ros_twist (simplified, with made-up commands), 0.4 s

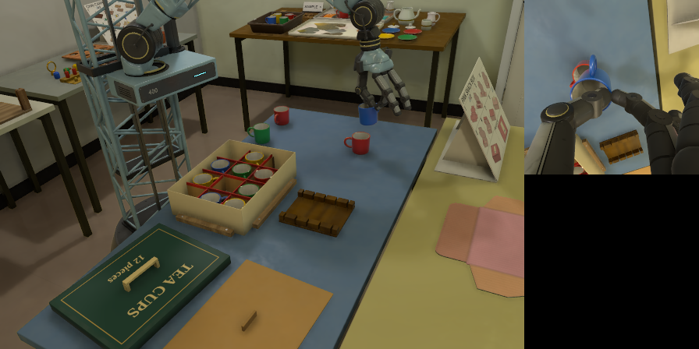R 791 372 183, 16 0 -99, 99 -6 16, 0, tips 0 -12 174, 30 95 176, 0 8 176, -30 102 173. Base. Camera 1525 -778 767, -64 56 -52, 69 72 -8

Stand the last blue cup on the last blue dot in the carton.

twist: {linear: {x: -0.096, y: -0.209, z: -0.002}, angular: {x: 0.01, y: 0.00, z: -1.22}}
gripper: {position: 0.000}
thumb: {thumb_x: 0.000, thumb_y: 0.000, thumb_z: 0.000}
index: {index_x: 0.000, index_y: 0.000, index_z: 0.000}
middle: {middle_x: 0.000, middle_y: 0.000, middle_z: 0.000}
ring: {ring_x: 0.000, ring_y: -0.004, ring_z: 0.002}
cmd_vel: {linear: {x: 0.000, y: 0.000}, angular: {z: 0.000}}
